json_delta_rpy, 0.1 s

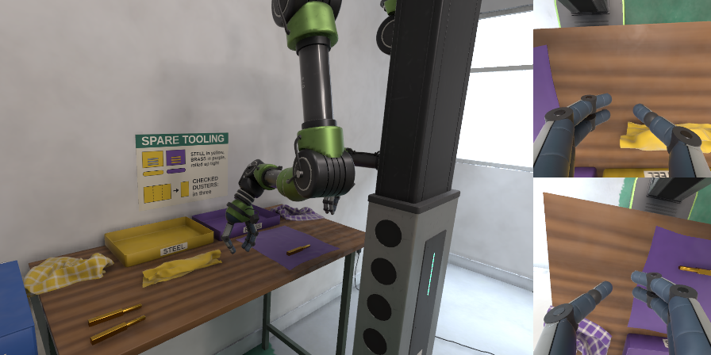R 303 -251 963, 0 0 -100, -26 97 0, 25, tips 0 -21 145, 12 20 146, -12 20 147. L 300 218 927, 0 -1 -100, 12 99 -1, 28, tips 0 23 146, 12 -22 146, -12 -22 146. Base. Camera -430 777 1344, 73 -66 -21, -66 -75 4

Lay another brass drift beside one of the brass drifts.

{"right": {"grip": 0.19}, "left": {"position": {"x": 0.4, "y": 6.8, "z": 0.4}, "rotation": {"roll": 0.0, "pitch": 0.0, "yaw": 1.9}}}
